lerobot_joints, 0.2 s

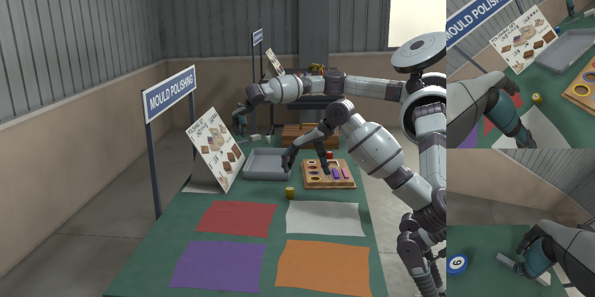R joints 132 9 -98 56 63 -82 81, 1011 -4 67, -1 -1 -100, 85 -53 -1, 22, tips 21 37 154, 30 79 155, 5 79 155. L joints 17 63 59 121 77 -98 7, 490 610 146, 0 0 -100, -100 0 0, 119, tips 21 14 152, 30 -130 154, 6 -130 154. Torso joints 293. Base. Camera 111 2077 733, 41 -85 -31, -91 -42 -6
{"right_j1.pos": 132.1, "right_j2.pos": 9.1, "right_j3.pos": -97.8, "right_j4.pos": 55.7, "right_j5.pos": 62.9, "right_j6.pos": -82.0, "right_j7.pos": 81.0, "right_grip.pos": 18, "right_thumb_x.pos": 21.4, "right_thumb_y.pos": 37.0, "right_thumb_z.pos": 153.8, "right_index_x.pos": 30.3, "right_index_y.pos": 78.6, "right_index_z.pos": 154.5, "right_middle_x.pos": 5.4, "right_middle_y.pos": 79.3, "right_middle_z.pos": 154.8, "left_j1.pos": 17.2, "left_j2.pos": 62.9, "left_j3.pos": 58.5, "left_j4.pos": 120.9, "left_j5.pos": 77.1, "left_j6.pos": -97.7, "left_j7.pos": 7.2, "left_grip.pos": 100, "left_thumb_x.pos": 21.4, "left_thumb_y.pos": 13.5, "left_thumb_z.pos": 151.9, "left_index_x.pos": 29.9, "left_index_y.pos": -129.6, "left_index_z.pos": 153.6, "left_middle_x.pos": 5.7, "left_middle_y.pos": -130.1, "left_middle_z.pos": 154.5, "t1.pos": 292.8, "forward.pos": 0.0, "left.pos": 0.0, "turn_left.pos": 0.0}

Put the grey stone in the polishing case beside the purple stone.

{"right_j1.pos": 131.1, "right_j2.pos": 9.3, "right_j3.pos": -98.0, "right_j4.pos": 56.3, "right_j5.pos": 61.8, "right_j6.pos": -81.2, "right_j7.pos": 81.9, "right_grip.pos": 19, "right_thumb_x.pos": 21.3, "right_thumb_y.pos": 36.3, "right_thumb_z.pos": 153.7, "right_index_x.pos": 30.2, "right_index_y.pos": 78.7, "right_index_z.pos": 154.5, "right_middle_x.pos": 5.4, "right_middle_y.pos": 79.3, "right_middle_z.pos": 154.8, "left_j1.pos": 17.2, "left_j2.pos": 62.9, "left_j3.pos": 58.6, "left_j4.pos": 120.9, "left_j5.pos": 77.1, "left_j6.pos": -97.8, "left_j7.pos": 7.2, "left_grip.pos": 100, "left_thumb_x.pos": 21.4, "left_thumb_y.pos": 13.5, "left_thumb_z.pos": 151.9, "left_index_x.pos": 29.9, "left_index_y.pos": -129.6, "left_index_z.pos": 153.6, "left_middle_x.pos": 5.7, "left_middle_y.pos": -130.1, "left_middle_z.pos": 154.5, "t1.pos": 292.9, "forward.pos": 0.1, "left.pos": 0.0, "turn_left.pos": 0.0}
